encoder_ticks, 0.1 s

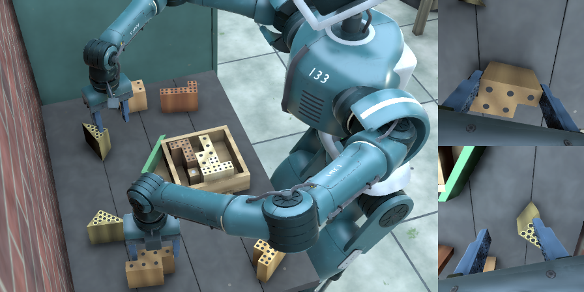R joints 95 38 -96 85 -86 87 -58, 527 -203 119, 0 0 -100, 97 25 0, 59. L joints 101 32 -116 86 -78 70 -50, 516 168 64, 0 0 -100, -98 18 0, 77. Torso joints 368. Base. Camera 613 875 1147, -22 -65 -73, -95 32 0
3126,2483,951,3011,1071,3037,1387,59,3201,2407,723,3030,1157,2848,1478,77,368,0,0,2048

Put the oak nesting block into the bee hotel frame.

3122,2463,951,2918,1070,3037,1280,59,3203,2407,724,3031,1158,2850,1478,67,367,0,0,2048
